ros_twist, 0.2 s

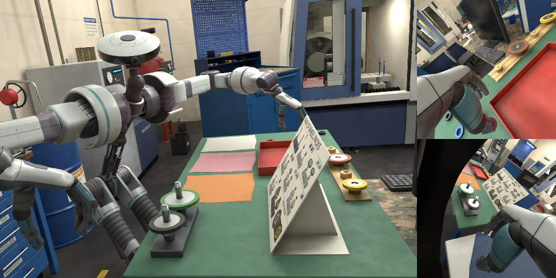R 583 -656 227, 0 -1 -100, 32 95 -1, 58, tips 21 18 154, 30 97 155, 6 97 155. L 575 556 109, -1 -1 -100, -98 -17 1, 61, tips 21 -18 153, 30 -98 155, 6 -100 155. Base. Camera 1184 -946 546, -57 77 -28, 82 57 -11

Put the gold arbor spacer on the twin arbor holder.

right_twist: {linear: {x: 0.000, y: 0.000, z: 0.000}, angular: {x: 0.00, y: 0.00, z: 0.00}}
right_gripper: {position: 0.059}
right_thumb: {thumb_x: 0.000, thumb_y: 0.000, thumb_z: 0.000}
right_index: {index_x: 0.000, index_y: 0.000, index_z: 0.000}
right_middle: {middle_x: 0.000, middle_y: 0.000, middle_z: 0.000}
left_twist: {linear: {x: 0.018, y: 0.175, z: -0.050}, angular: {x: 0.02, y: 0.00, z: 0.16}}
left_gripper: {position: 0.059}
left_thumb: {thumb_x: 0.000, thumb_y: 0.010, thumb_z: 0.000}
left_index: {index_x: 0.000, index_y: -0.005, index_z: 0.000}
left_middle: {middle_x: 0.000, middle_y: 0.000, middle_z: 0.000}
cmd_vel: {linear: {x: 0.000, y: 0.000}, angular: {z: 0.00}}
